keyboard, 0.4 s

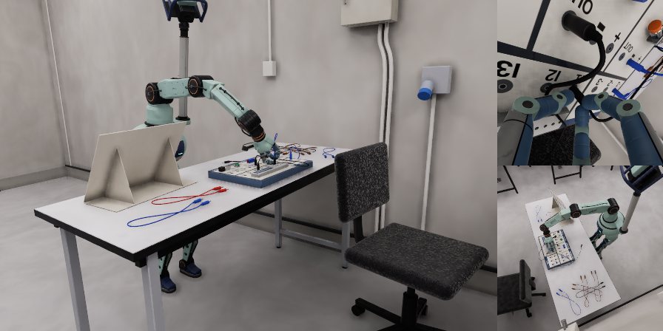R 102 356 1621, 41 76 50, 48 -65 59, 9, tips 0 -17 147, 8 7 143, -7 7 143. Base. Camera 1174, -1 23 97, 100 3 0

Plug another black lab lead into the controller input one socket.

> r5 z8 index 17 9 9 middle -19 9 10
